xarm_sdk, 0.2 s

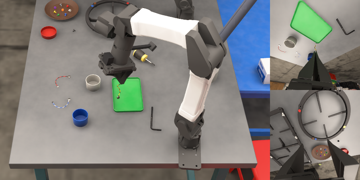R 399 -296 127, 2 -1 -100, 2 100 -1, 75. L 286 166 114, 22 19 -96, -55 84 4, 2. Camera 257 1130 1175, -1 -66 -75, -100 -5 6
right.set_servo_cartesian([399.4, -296.3, 126.7, -179.3, 1.1, 179.1])
right.set_gripper_position(850)
left.set_servo_cartesian([285.7, 166.0, 113.5, 177.5, 16.5, -147.6])
left.set_gripper_position(23)

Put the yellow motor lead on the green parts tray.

right.set_servo_cartesian([399.4, -296.2, 126.7, -179.3, 1.1, 179.2])
left.set_servo_cartesian([270.2, 156.5, 105.9, 176.9, 16.2, -148.8])
left.set_gripper_position(0)
